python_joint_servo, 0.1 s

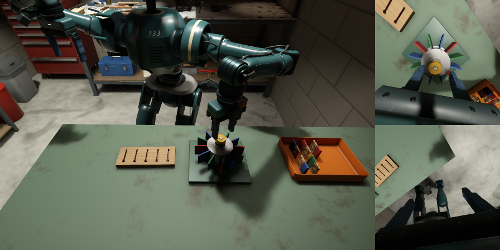R joints 123 44 -85 112 -57 105 -106, 345 -157 309, 0 0 -100, 0 -100 0, 110. L joints 34 89 -21 117 95 -102 -97, 341 421 155, 0 0 -100, -82 57 0, 56. Torso joints 341. Base. Camera 801 503 598, -67 -30 -67, -41 91 0
right.servo_j([2.141, 0.760, -1.483, 1.953, -0.990, 1.840, -1.847])
right.gripper.move(0.110)
left.servo_j([0.600, 1.554, -0.363, 2.035, 1.665, -1.788, -1.697])
left.gripper.move(0.056)
torso.move(0.341)
base.move(0.000, 0.000, 0.000)

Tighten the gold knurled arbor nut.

right.servo_j([2.143, 0.759, -1.481, 1.953, -0.989, 1.842, -1.847])
left.servo_j([0.739, 1.761, -0.504, 2.072, 1.812, -1.714, -1.729])
